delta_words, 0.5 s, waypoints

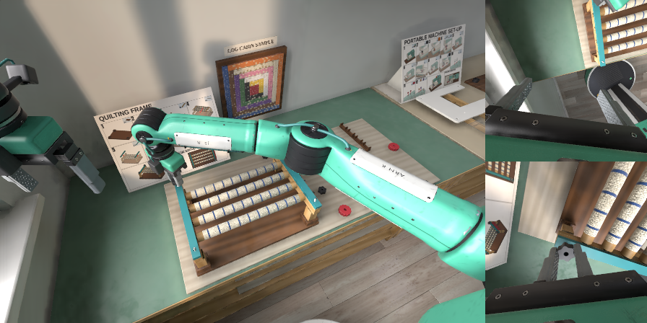R -234 541 418, 1 100 0, 79 0 -61, 26. L -310 283 217, 0 100 0, 100 0 -6, 110. Base. Camera 709, -4 75 67, 100 5 0

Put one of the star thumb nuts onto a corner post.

R down 5 near 1 tipaway 0 close 26 L right 0 tipaway 0 B500500500
